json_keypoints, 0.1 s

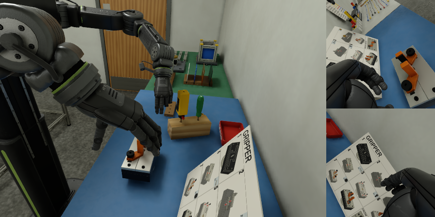R 554 -361 348, 0 0 -100, 97 26 0, 81, tips 13 -10 103, 18 89 104, 3 90 105, -11 90 102, -24 88 86. L 549 -3 208, 0 2 -100, -22 98 2, 24, tips 13 -22 104, 20 -58 105, 5 -58 104, -9 -34 55, -18 -33 49. Base. Camera 653 -596 570, -13 85 -51, 99 16 3
{"right": {"points": [554.5, -360.9, 468.0, 505.8, -374.3, 348.1, 602.9, -348.1, 348.0], "thumb": [12.6, -10.4, 103.3], "index": [17.7, 89.0, 104.2], "middle": [3.3, 89.7, 105.3], "ring": [-10.5, 90.0, 102.1], "little": [-23.7, 87.9, 85.7]}, "left": {"points": [549.1, -5.0, 327.6, 543.8, 18.3, 208.0, 553.3, -24.5, 207.3], "thumb": [13.3, -21.7, 103.5], "index": [19.6, -57.9, 104.7], "middle": [5.4, -58.4, 104.4], "ring": [-8.5, -33.9, 54.6], "little": [-17.9, -33.0, 49.4]}, "base": [0.0, 0.0, 0.000]}

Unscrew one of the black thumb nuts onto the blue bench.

{"right": {"points": [554.5, -361.8, 467.8, 505.8, -375.1, 347.8, 603.0, -348.9, 347.7], "thumb": [12.5, -10.3, 103.3], "index": [17.8, 89.0, 104.3], "middle": [3.3, 89.6, 105.3], "ring": [-10.6, 89.9, 102.2], "little": [-23.7, 87.8, 85.8]}, "left": {"points": [548.0, -21.9, 304.5, 545.9, 5.4, 184.6, 550.0, -48.4, 184.4], "thumb": [12.8, -16.1, 104.6], "index": [19.6, -62.8, 105.4], "middle": [5.4, -63.2, 105.1], "ring": [-8.6, -34.4, 55.6], "little": [-17.3, -32.9, 50.3]}, "base": [-0.1, 0.1, 0.000]}
